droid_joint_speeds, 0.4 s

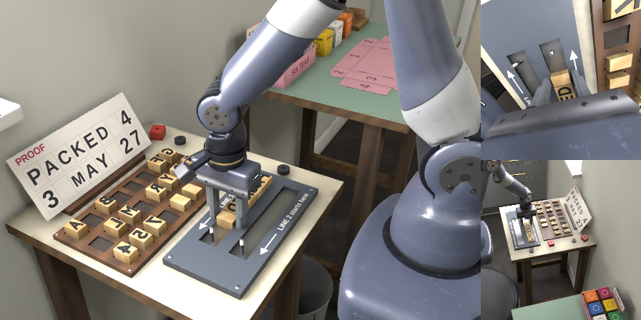R joints -16 33 110 0 37 -74, 395 97 26, 0 0 -100, 100 0 0, 44. Torso joints 459. Base. Camera 37 655 607, 42 -71 -57, -86 -50 -1

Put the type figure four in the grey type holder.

[-0.02, -0.17, -0.05, -0.01, 0.22, 0.02, 0.60, 0.000, 0.000, 0.000, 0.000]
